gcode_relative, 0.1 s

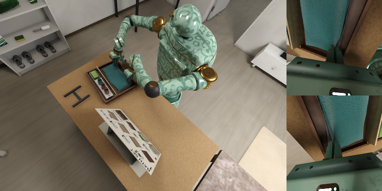R 436 -296 849, 25 3 -97, 96 14 25, 4. L 406 -103 847, 26 3 -96, -95 -15 -27, 4. Base. Camera 663 434 1745, -29 -36 -88, -88 47 10

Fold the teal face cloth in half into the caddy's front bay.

T1 G91 G1 X-0.2 Y-0.2 Z0.2 A0.0 B0.3 C0.0 S0.0
T2 G91 G1 X0.0 Y0.0 Z0.0 A0.0 B0.0 C0.0 S0.0
